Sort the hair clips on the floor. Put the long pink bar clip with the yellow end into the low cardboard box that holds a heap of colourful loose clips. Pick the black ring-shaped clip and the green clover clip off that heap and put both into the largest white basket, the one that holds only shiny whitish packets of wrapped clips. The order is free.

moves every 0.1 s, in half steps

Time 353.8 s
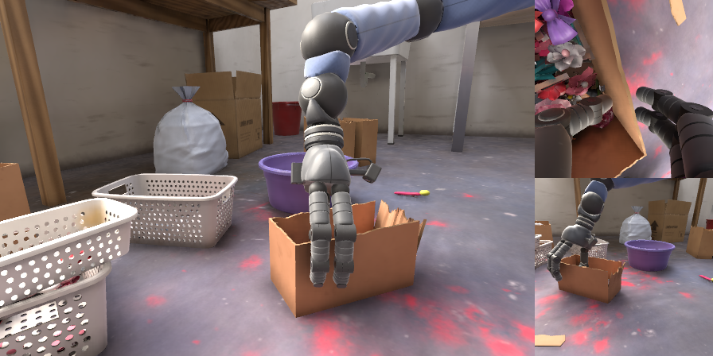C514 R519551347495589454499454411030t500473677i515526678m485525678e596446463

hold
R499498502
R499498502
R499498502
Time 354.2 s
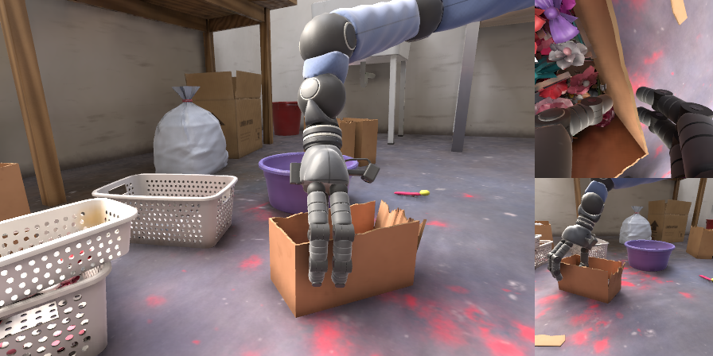C514 R518552348495589454499454411030t500473677i515526678m485525678e596446463

R499498502t500499500
R499498502
R497498503
R497498505
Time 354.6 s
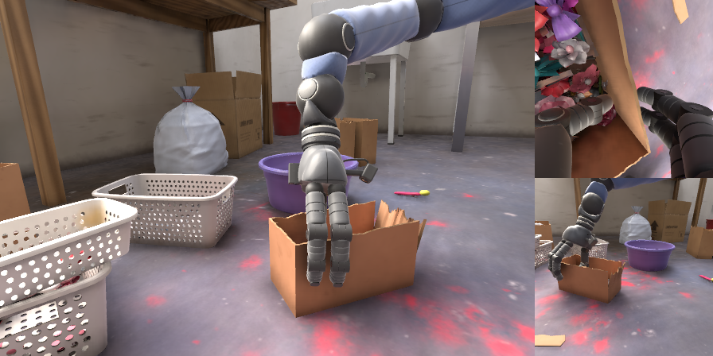C514 R518552349495589454499454411030t500473677i515526678m485525678e596446463

R499498502t500499500
R499498502
hold
hold
R500496500
